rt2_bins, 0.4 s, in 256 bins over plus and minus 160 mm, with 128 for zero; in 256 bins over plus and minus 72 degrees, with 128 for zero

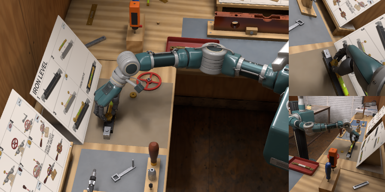R 687 132 60, 1 0 -100, 51 86 0, 22, tips 15 28 125, 24 67 126, 7 64 126, -10 40 65, -21 39 59. Base. Camera 29 1102 1426, 31 -60 -74, -89 -45 -1

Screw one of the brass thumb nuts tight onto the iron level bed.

0 128 128 129 128 128 73 244 130 144 121 127 120 125 128 120 125 128 128 124 129 129 126 128 128 128
